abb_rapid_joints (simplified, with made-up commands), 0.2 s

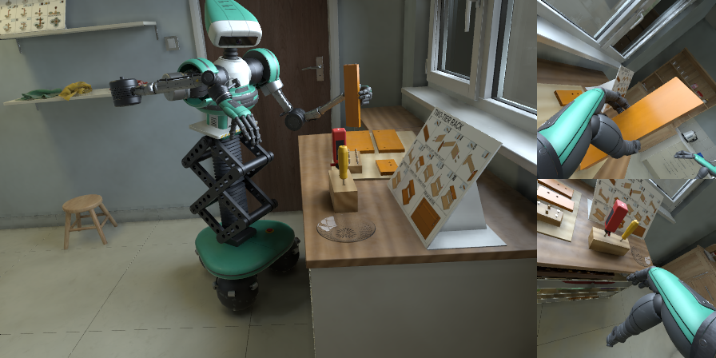R joints 92 105 -74 134 77 -62 34, 424 -360 947, 0 0 -100, 100 0 0, 96, tips 15 -12 123, 21 106 124, 4 106 125, -13 107 122, -28 104 102. L joints 32 12 13 97 87 -73 32, 573 157 1002, -8 -100 -1, -100 8 0, 54, tips 14 -11 124, 24 -80 126, 6 -80 125, -11 -42 56, -22 -42 51. Torso joints 189. Base. Camera 1299 -1329 1291, -59 72 -36, 79 60 -9
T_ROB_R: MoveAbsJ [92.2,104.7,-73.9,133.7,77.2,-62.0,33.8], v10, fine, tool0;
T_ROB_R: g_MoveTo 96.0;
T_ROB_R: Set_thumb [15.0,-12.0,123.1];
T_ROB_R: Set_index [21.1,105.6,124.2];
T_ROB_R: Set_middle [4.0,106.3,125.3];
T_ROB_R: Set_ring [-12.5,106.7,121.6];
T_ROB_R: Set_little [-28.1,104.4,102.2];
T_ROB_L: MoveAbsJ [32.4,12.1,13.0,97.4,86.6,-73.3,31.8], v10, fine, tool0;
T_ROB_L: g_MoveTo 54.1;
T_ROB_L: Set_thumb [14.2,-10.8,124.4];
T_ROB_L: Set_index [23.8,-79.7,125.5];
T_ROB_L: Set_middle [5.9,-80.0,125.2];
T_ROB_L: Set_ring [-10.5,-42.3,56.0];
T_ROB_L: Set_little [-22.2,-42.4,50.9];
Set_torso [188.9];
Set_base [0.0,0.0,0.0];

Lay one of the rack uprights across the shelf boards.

T_ROB_R: MoveAbsJ [92.2,104.5,-73.8,133.6,77.1,-62.1,33.9], v10, fine, tool0;
T_ROB_L: MoveAbsJ [32.5,12.1,13.1,97.2,86.6,-73.4,31.6], v10, fine, tool0;
T_ROB_L: g_MoveTo 39.6;
T_ROB_L: Set_thumb [17.1,-41.5,118.4];
T_ROB_L: Set_index [22.6,-63.7,123.3];
T_ROB_L: Set_middle [5.5,-65.0,121.4];
T_ROB_L: Set_ring [-10.7,-42.5,55.9];
T_ROB_L: Set_little [-21.7,-41.9,51.1];
Set_base [0.5,0.0,0.8];
